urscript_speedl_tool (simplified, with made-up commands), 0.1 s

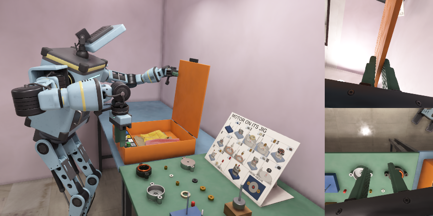R -154 397 850, 0 100 -1, -56 0 83, 36. L 122 214 1583, 37 -1 -93, 93 9 37, 13. Base. Camera 642, 1 28 96, 100 -5 0

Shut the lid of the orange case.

right: speedl(in_tool([0.000, 0.000, 0.000, 0.00, 0.00, 0.00]), a=5)
right: rq_move(172)
left: speedl(in_tool([0.003, -0.091, 0.000, 0.00, 0.02, 0.30]), a=5)
left: rq_move(225)
set_base([0.000, 0.000, 0.00])
